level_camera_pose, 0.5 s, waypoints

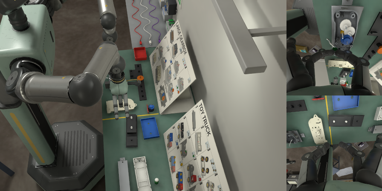R -108 1076 787, 1 100 -3, 12 -3 -99, 24, tips 0 -21 145, 23 102 129, 0 20 146, -23 103 129. L -180 1179 1037, -6 98 -21, 100 7 7, 1, tips 0 11 129, 23 -97 133, 0 -7 130, -23 -100 132. Base. Camera 1251, 0 80 60, 100 0 0
R473769447501600497512497401024t500500500i500500500m500500500r500500500 L455795509494598479600507507001t500500500i500500500m500500500r500500500 B500500500

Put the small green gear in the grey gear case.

R473769447501600497512497401023r500500501 L455796510494597479599507507000t500499499m500501500r500499499
